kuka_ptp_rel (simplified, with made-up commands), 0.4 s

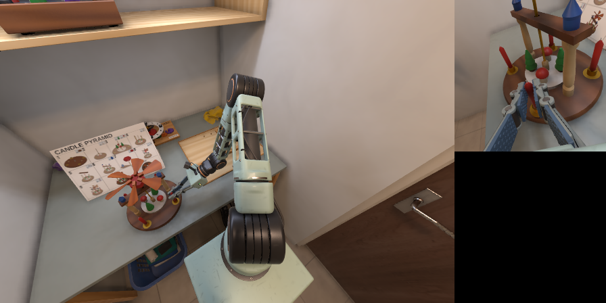R joints 33 61 17 120 -111 -47 7, 414 138 100, 11 86 -49, 99 -14 -1, 12. Torso joints 435. Base. Camera -14 93 790, 57 -35 -74, -53 -85 0

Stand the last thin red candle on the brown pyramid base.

PTP_REL {A1 -0.16, A2 1.00, A3 -0.18, A4 -0.63, A5 0.12, A6 0.13, A7 -0.43}
GRIP(8.9)
